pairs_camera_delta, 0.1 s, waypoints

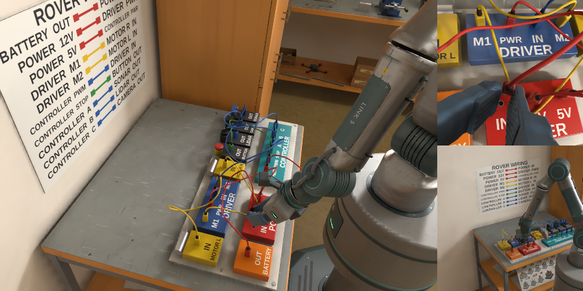R 94 170 809, -45 44 77, 60 -49 63, 11. Base. Camera 726, 5 -76 -65

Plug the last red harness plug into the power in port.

position x=+0 y=+6 z=+5 rotation rx=+0.5 ry=+0.5 rz=-0.9 grip=-11 | base forward=+1 left=+0 turn_left=+0.0
